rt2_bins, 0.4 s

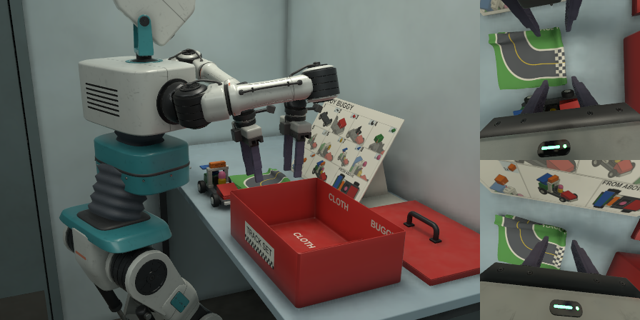R 464 -205 856, -2 2 -100, -37 -93 -1, 60. L 343 -154 859, 16 -7 -99, -37 -93 0, 60. Base. Camera -698 -1193 1375, 65 69 -30, 73 -69 -1

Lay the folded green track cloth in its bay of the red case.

0 128 127 141 128 128 128 136 128 128 141 128 128 128 135 128 128 128
